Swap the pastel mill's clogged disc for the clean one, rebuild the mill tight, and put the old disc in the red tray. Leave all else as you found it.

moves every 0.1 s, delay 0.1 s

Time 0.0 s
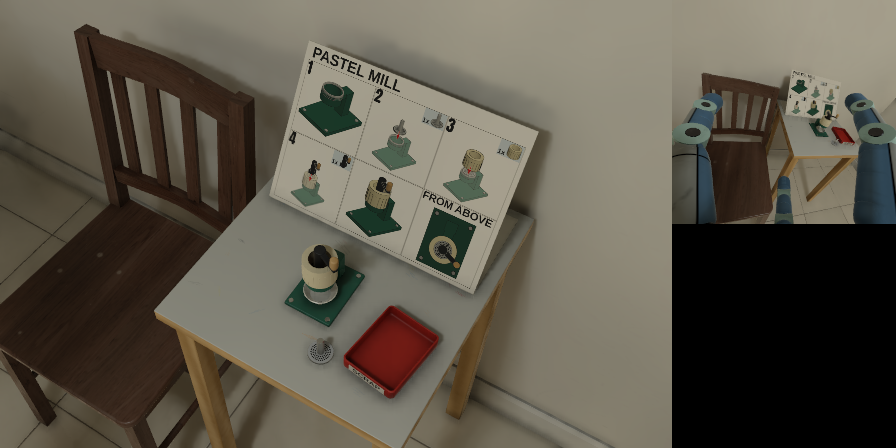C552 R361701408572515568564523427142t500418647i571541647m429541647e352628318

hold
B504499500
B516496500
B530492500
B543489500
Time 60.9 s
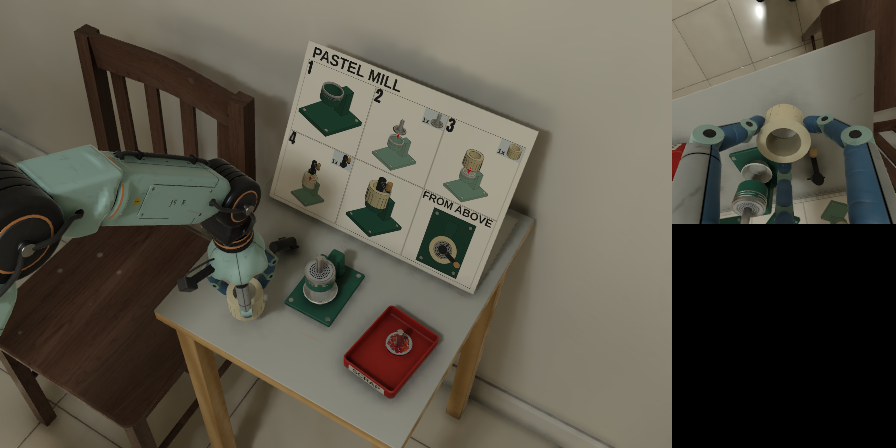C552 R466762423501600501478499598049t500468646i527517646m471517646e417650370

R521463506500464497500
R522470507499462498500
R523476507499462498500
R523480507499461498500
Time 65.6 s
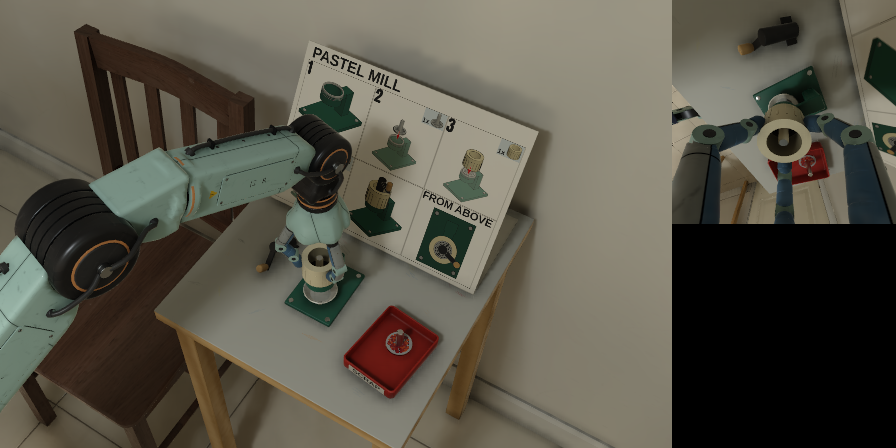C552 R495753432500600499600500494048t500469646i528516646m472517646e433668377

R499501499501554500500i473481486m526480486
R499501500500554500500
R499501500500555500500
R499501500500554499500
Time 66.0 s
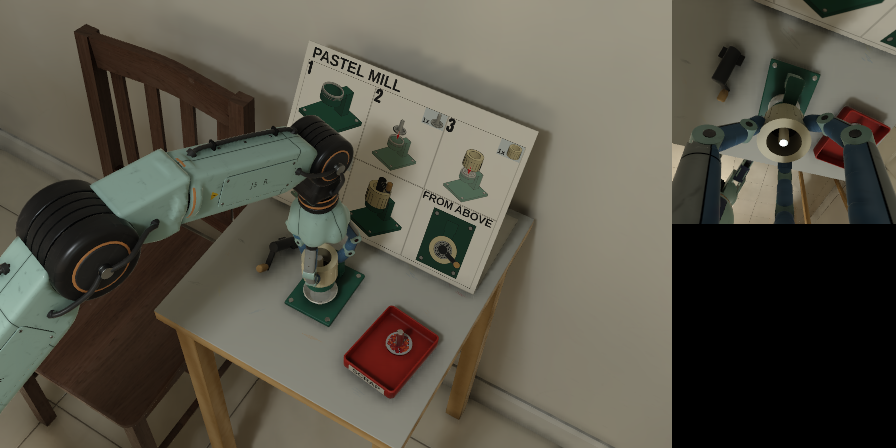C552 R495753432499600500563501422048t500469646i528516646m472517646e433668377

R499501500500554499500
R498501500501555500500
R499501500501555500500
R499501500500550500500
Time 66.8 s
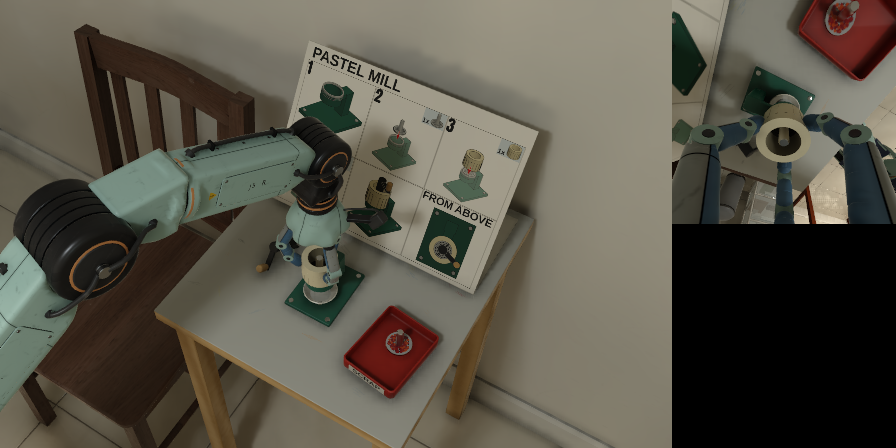C552 R495754432500600501441501419048t500468646i528515646m472516646e433667376

Rt500519493i478487491m519485491
Rt500506498i492495498m507494498
Rt500499500i501500500m499500500
Rt500497500i503501500m497502500
Rt500496500i504503500m496502500
Rt500491500i507505500m492504500
R500500500i507505500
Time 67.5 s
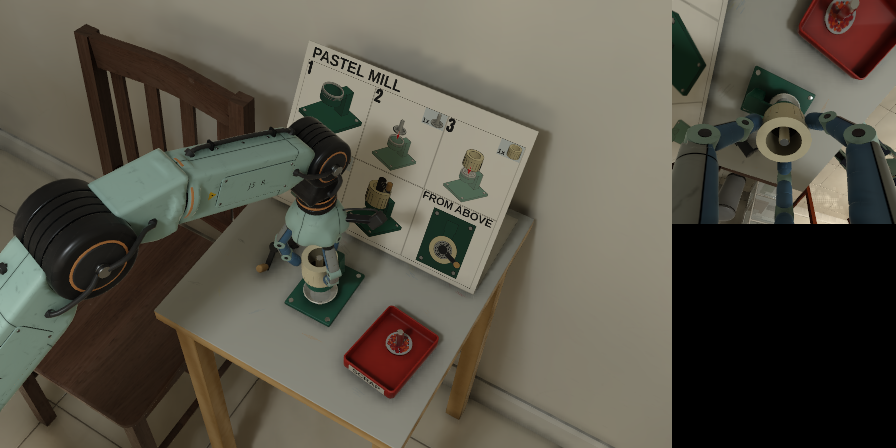C552 R495754432500600501441500419057t500463646i532517646m469518646e432667377

Rt500496501i504503500
R500500500500496500500m498501501
R500500500500477500500
R500500500500456500500
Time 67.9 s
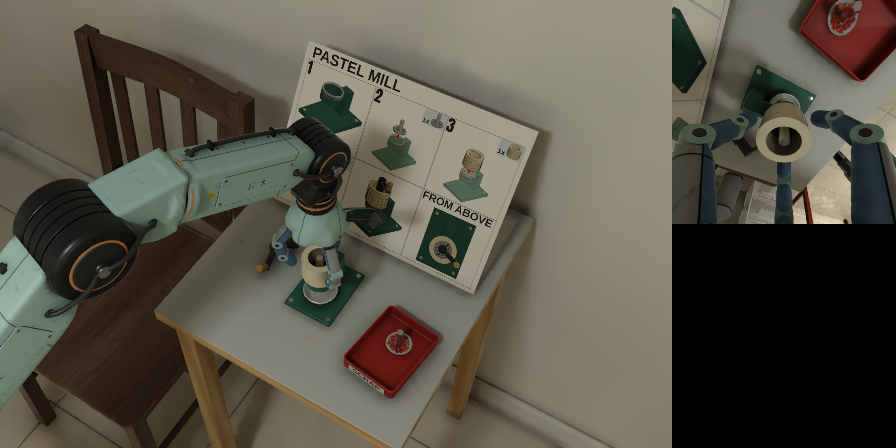C552 R495754432500600501447500415069t500458647i537521646m463521646e432667377

R500500500499447500500
R500500500499446500500
R500500500500446500500
R500499500500445500500
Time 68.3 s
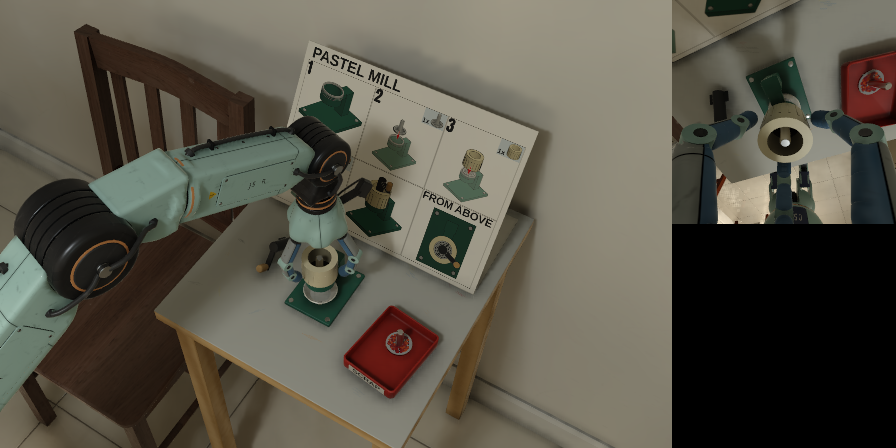C552 R495754432500600500523500403069t500458647i537521646m463521647e433667377

R500499500499445500500
R500500500499445500500
R500500500499445501500
R500500500499446501500
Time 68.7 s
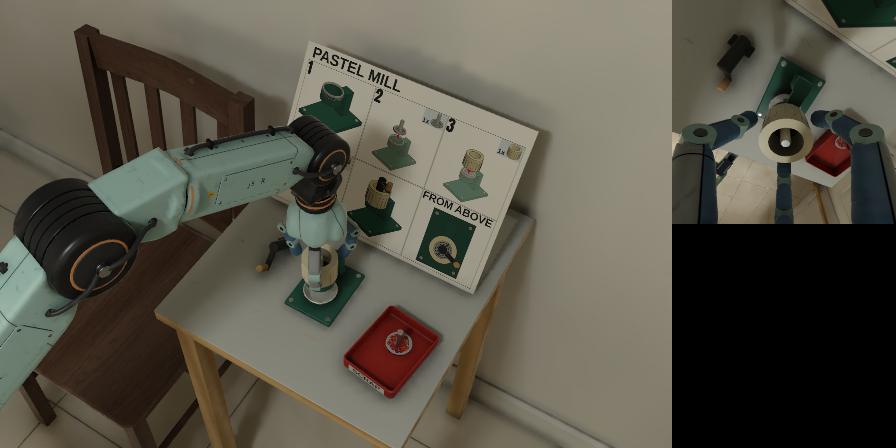C552 R495754432500600499588500452069t500458647i537521646m463521647e432667377

R500500500500445500500
R500500500500445500500
R500500500499446500500
R500500500499446500500
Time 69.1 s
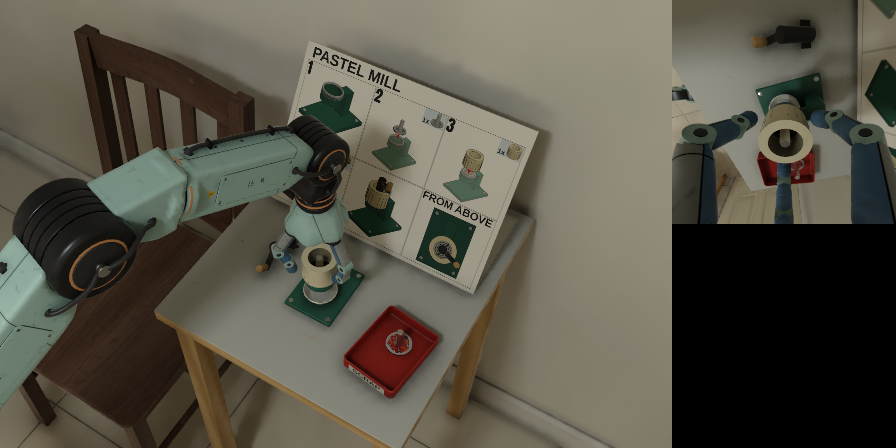C552 R495754432500600499594500533069t500458647i537521646m463521647e432667377

R500500500499445500500
R500500500499445500500
R500500500500445501500
R500500500500446501500
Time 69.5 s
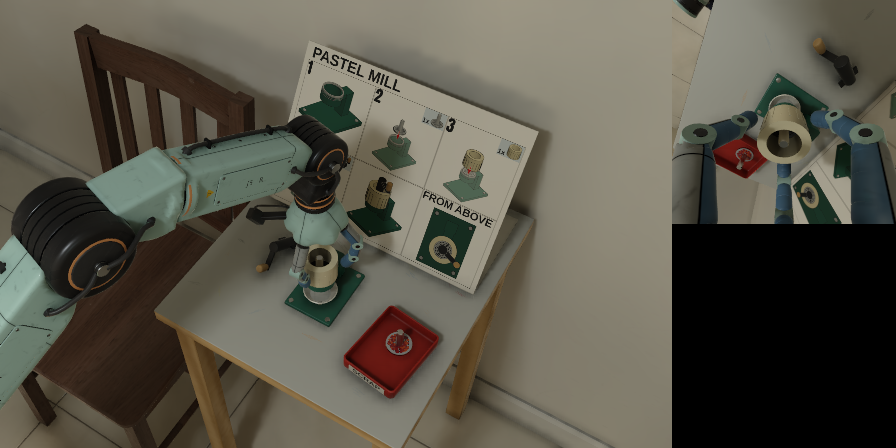C552 R495754432501600499539500592069t500458647i537521646m463521647e432667377

R500500500499445500500
R500500500499445500500
R500500500499445500500
R500500500500445500500
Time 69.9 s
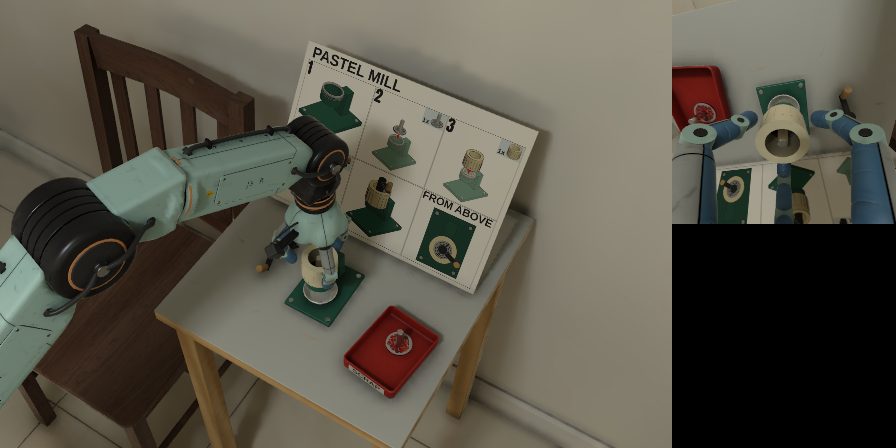C552 R495754432501600500458500591069t500458647i537521646m463521647e432667377

R500499500500446500500
R500499500499446500500
R500500500499446500500
R500500500500445500500
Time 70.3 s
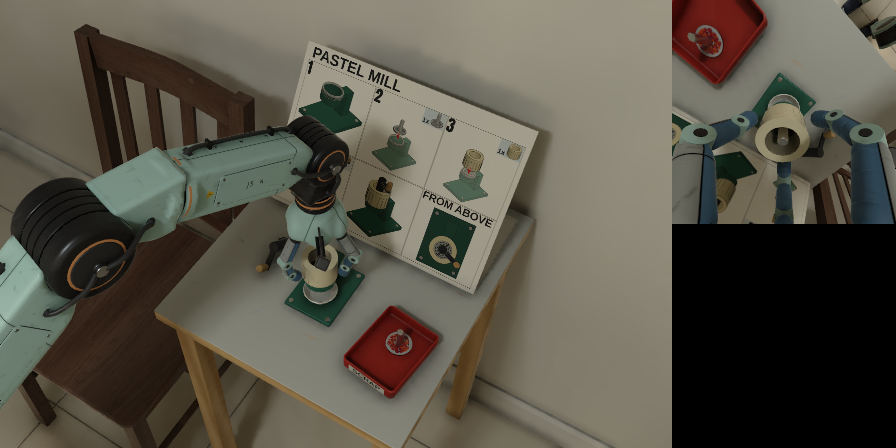C552 R495753432501600500405501531069t500458647i537521646m463521647e432667377

R500500500500445500500
R500500500499449500500
R500500500499468500500
hold
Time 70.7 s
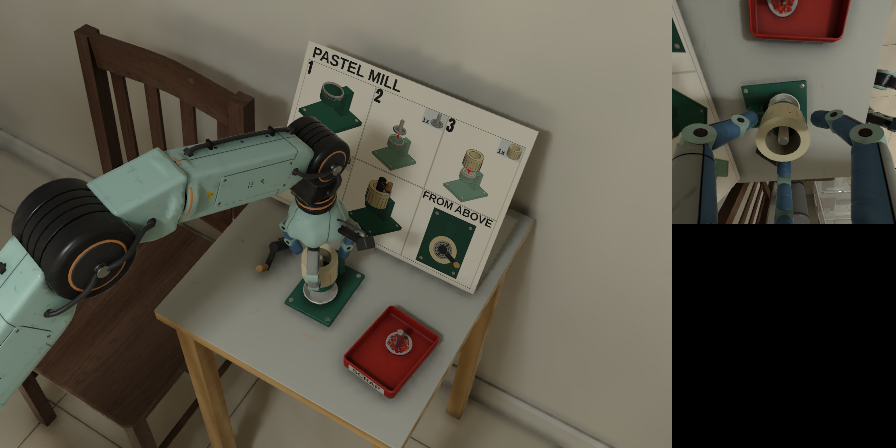C552 R495753432500600500410500456069t500458647i537521646m463521647e432667377

hold
hold
Rt500506500i496498500m505497500
hold
Rt500506500i496498500
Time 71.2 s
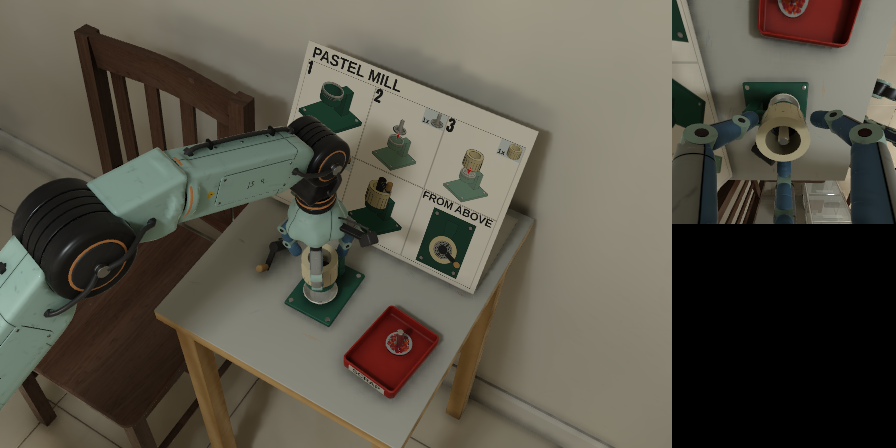C552 R495753432500600500412500453065t500461647i536520647m465520647e432667377

Rt500506500i496498500m505497500
Rt500501500i496498500m505497500
Ri496498500m505497500
Rt500500499i496498500m505497500
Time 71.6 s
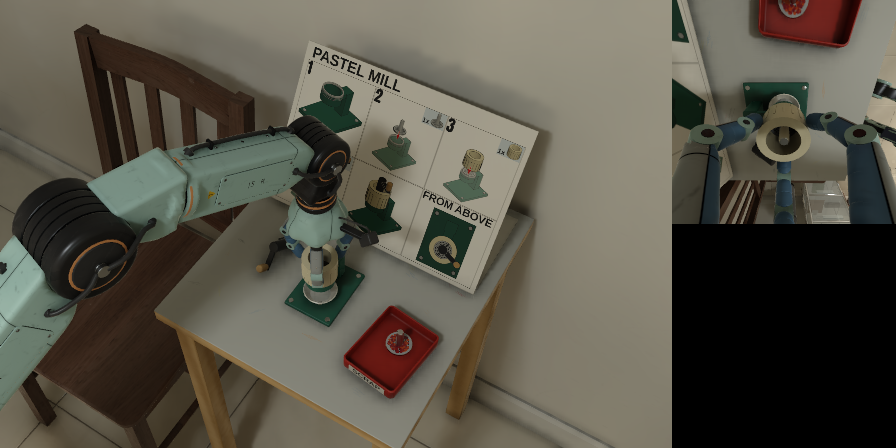C552 R495753432500600500412501453055t500464647i531518647m471517647e432667377

Ri496498500m502499500
Rt500507498i494497498m507496497
Rt500517495i483490493m518490492
Rt500525491i473484487m528484485
Rt500526490i471483485m530483484
R500500500501512500500
R500500500501534500500
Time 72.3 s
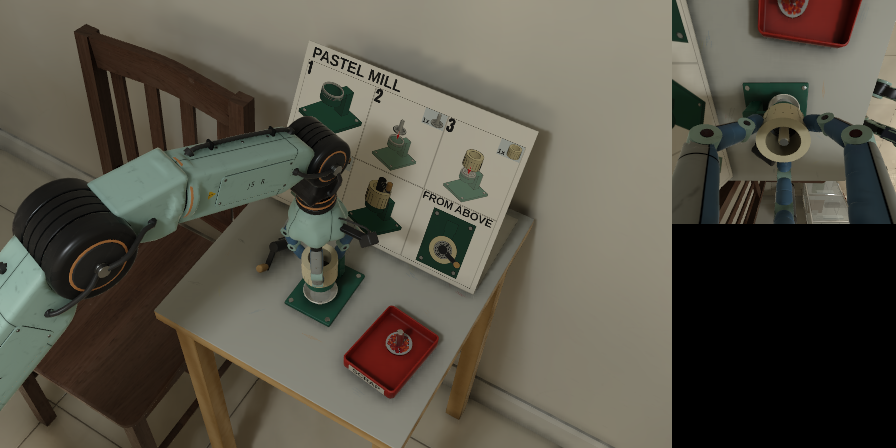C552 R495754432500600501411501455049t500466646i529516646m474516646e432667377

R500499500500549500500i471485486m528482484
R499500500500554500500
R499500500501555500500
R499499499501555500500
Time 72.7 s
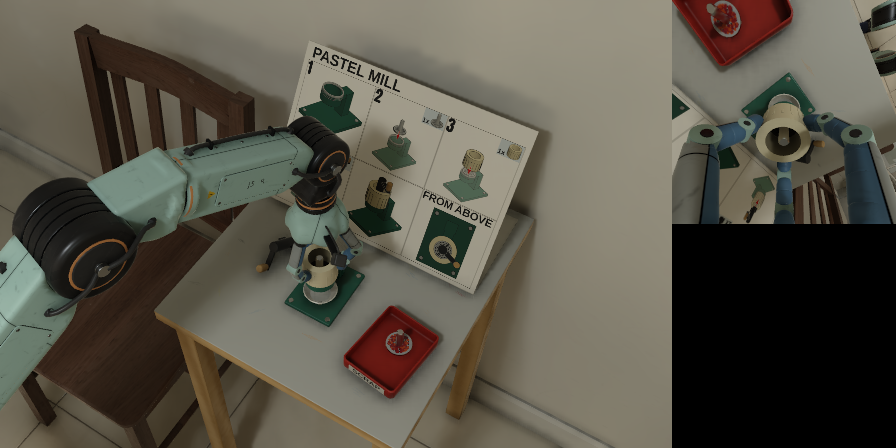C552 R495754432501600500403501526049t500466646i528515646m474515646e432667377

R500500499500554500500
R499500499500554500500
R499499499501556500500
R499500499501555500500
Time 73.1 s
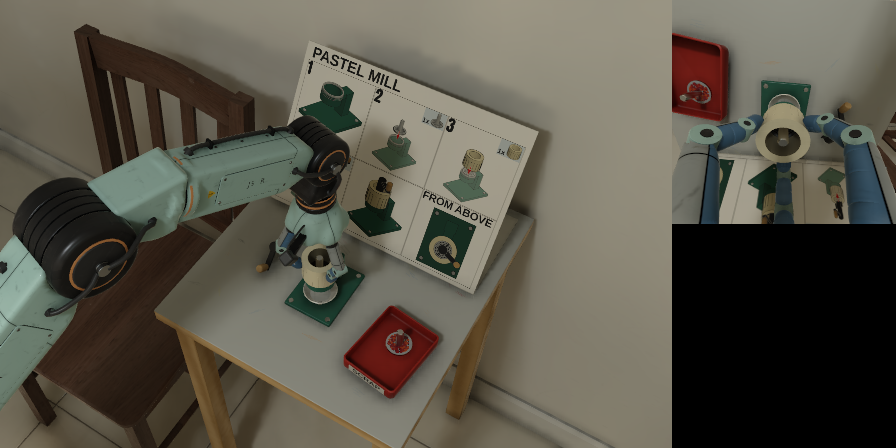C552 R495754432501600500454500589049t500466646i527516646m473515646e432667377

R499500499500554500500
R499499499500554500500
R499499500500555499500
R499500500500555499500
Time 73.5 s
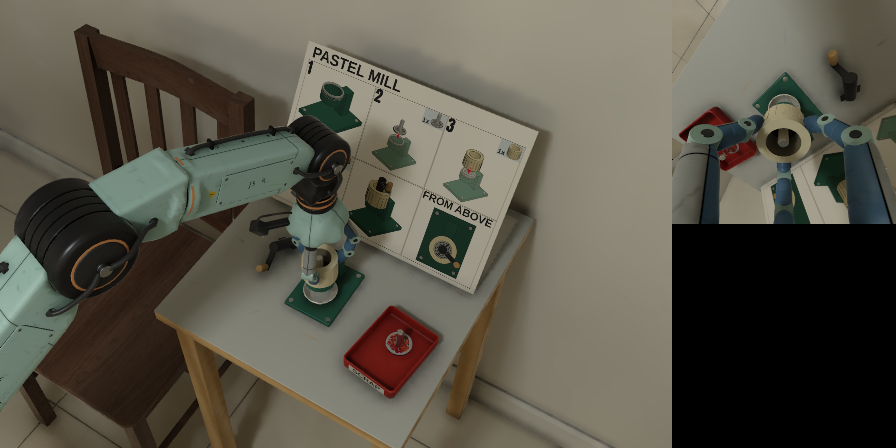C552 R495754432500600499535500594049t500467646i527517646m473516646e432667377

R499500499501554500500
R499499499501555500500
R499499500500555500500
R499500500500555500500
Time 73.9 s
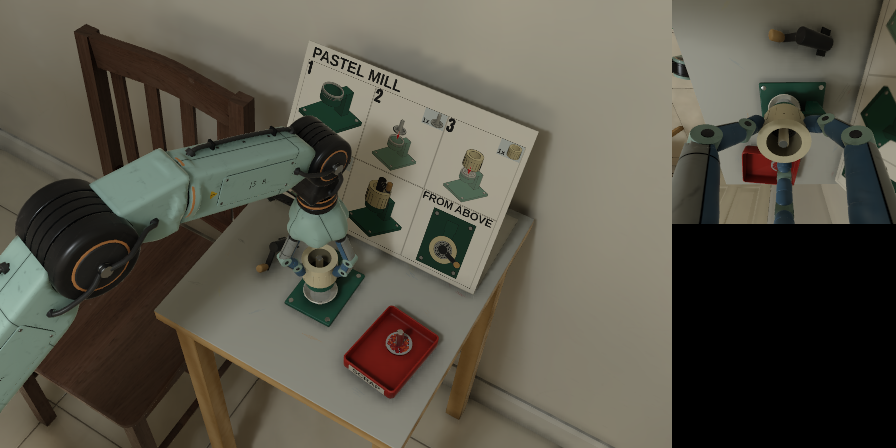C552 R495754432500600499593500537049t500467646i528517646m473516646e433668377

R499500500500554499500
R499500500500554499500
R498500500501555500500t500523491m530481483
R499499500501555500500
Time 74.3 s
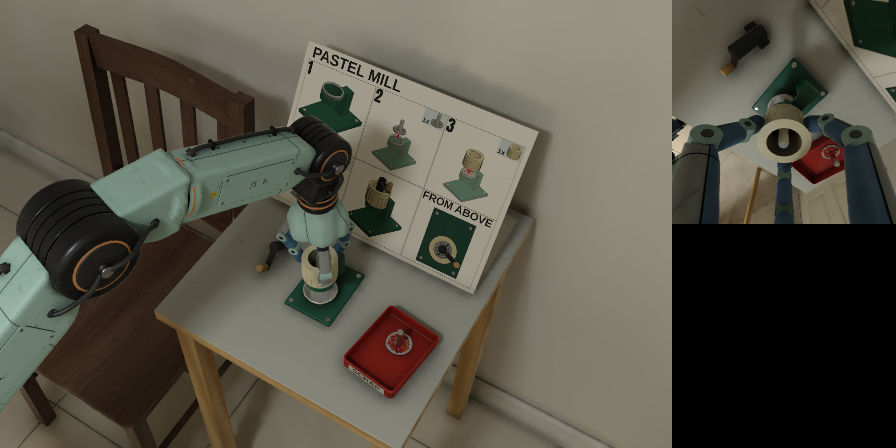C552 R495754432500600499590500456049t500467646i528517646m473516646e433668377

R499500500500554500500
R499500500500555500500
R499500500501555500500t500523492i471484485
R499500500501555500500
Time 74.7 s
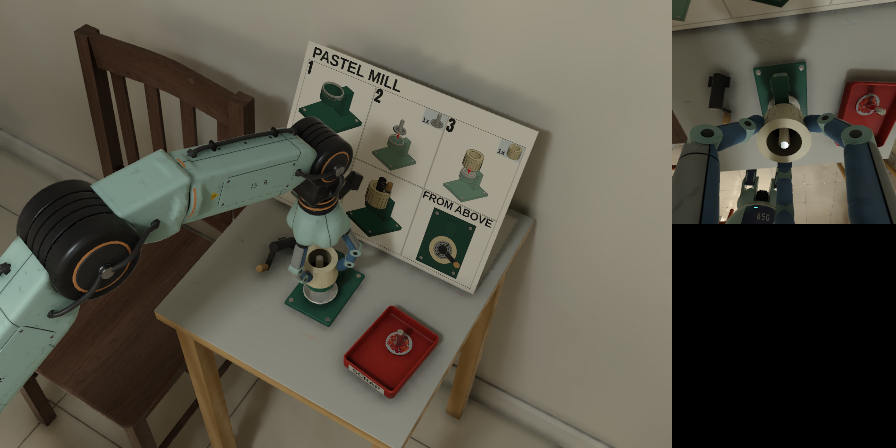C552 R495754432499600500528500404049t500467646i528517646m473516646e433668377

R499500500500554500500
R499500500500555500500
R499500500500542500500
R499499500500520500500
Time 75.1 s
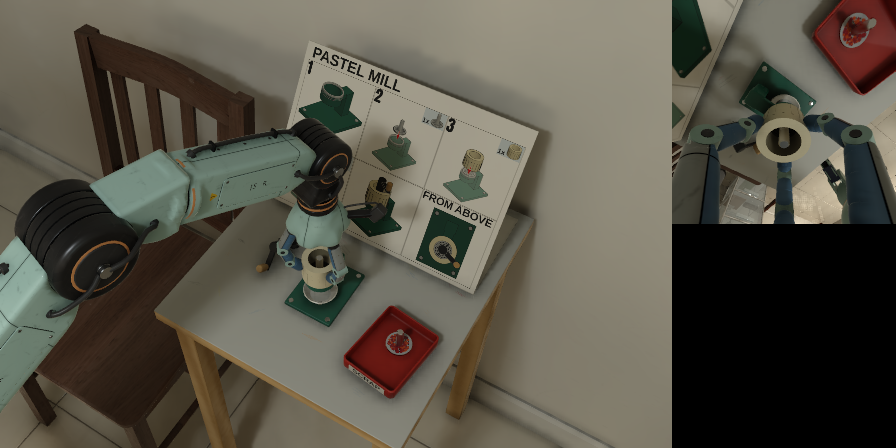C552 R495754432500600501450500413049t500466646i528516646m473516646e433667377

Ri470486485
hold
R499500500500500500500
hold
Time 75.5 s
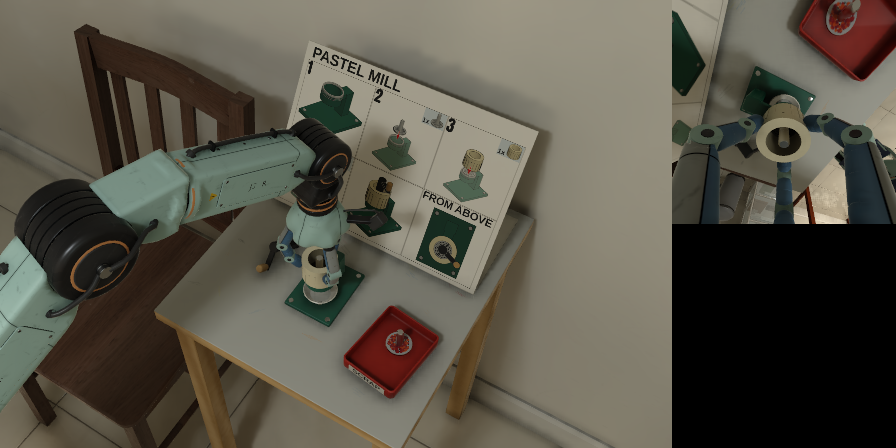C552 R495754432500600501442500419049t500466646i528516646m473516646e433667377

hold
Rt500512496i484492494m516490493
Rt500501500i499500500m501500500
Rt500498500i502501500m498501500
Rt500496500i503502500m497502500
Rt500492500i507504500m491505500
Rt500492500i507505500m491505500
Rt500496500i505503500m493504500
